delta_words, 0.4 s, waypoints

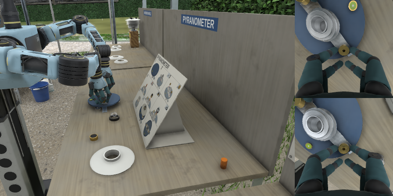R -250 445 981, 4 100 8, 86 1 -51, 28, tips 19 -22 131, 19 22 131, -19 9 127, -19 -10 128. L -256 445 1139, -3 100 -9, -90 1 44, 27, tips 19 21 131, 19 -22 131, -19 -9 127, -19 10 127. Base. Camera 498, -1 41 91, 100 3 0

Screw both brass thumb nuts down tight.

R right 17 near 1 tipaway 3 ccw 57 tipright 1 open 1t500499500i500500500m500511504r500490503 L left 20 down 1 near 1 tipnear 3 ccw 62 tipleft 1 open 1t500499500i500500500m500489503r500509503 B500500500
